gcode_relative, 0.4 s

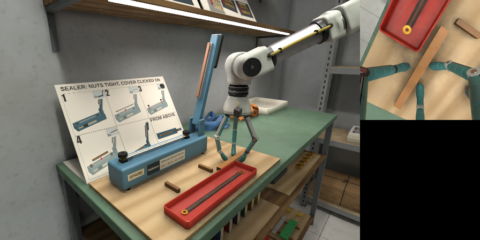R 495 -409 28, 0 0 -100, 100 -4 0, 43, tips 0 -28 199, 24 14 199, -24 15 200. Camera 198 204 342, 63 -73 -28, -76 -65 0

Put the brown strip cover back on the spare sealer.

G91 G1 X0.0 Y0.0 Z0.0 A0.0 B0.0 C0.0 S34.2
M100 (thumb) 0.0 3.1 1.0
M100 (index) -5.4 -1.5 0.1
M100 (middle) 5.1 -3.4 0.1
